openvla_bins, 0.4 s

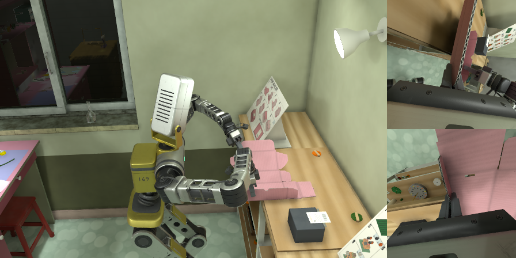R 266 289 1615, 25 86 45, -1 -46 89, 3. L 253 130 1772, 45 85 -27, -2 -30 -95, 2. Base. Camera 1121, -4 -86 -50

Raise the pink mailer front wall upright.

128 134 120 196 124 128 0 128 126 76 220 124 125 0 128 128 128
